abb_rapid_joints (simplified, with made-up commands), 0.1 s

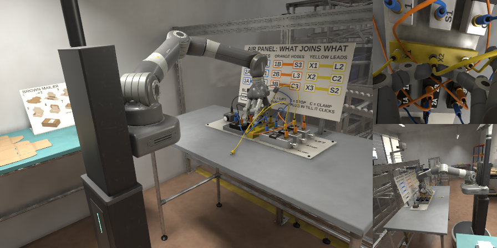R joints -36 69 -64 79 -104 -82 -10, 697 -31 83, -6 -14 -99, -100 -5 7, 6, tips 0 -17 158, 30 95 176, 0 12 162, -30 95 176. Torso joints 809. Base. Camera -375 -801 521, 58 75 -32, 77 -63 -8
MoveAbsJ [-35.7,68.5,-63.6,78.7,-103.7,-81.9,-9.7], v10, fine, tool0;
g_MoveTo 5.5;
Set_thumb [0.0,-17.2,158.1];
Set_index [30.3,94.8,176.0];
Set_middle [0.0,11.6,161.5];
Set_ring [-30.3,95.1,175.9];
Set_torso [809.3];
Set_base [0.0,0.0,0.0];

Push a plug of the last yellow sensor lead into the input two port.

MoveAbsJ [-35.6,69.0,-63.4,78.7,-103.5,-81.3,-10.0], v40, fine, tool0;
g_MoveTo 0.0;
Set_thumb [0.0,1.5,145.6];
Set_index [30.3,94.5,176.2];
Set_middle [0.0,-18.3,139.0];
Set_ring [-30.3,94.8,176.1];
Set_base [0.0,0.1,0.0];
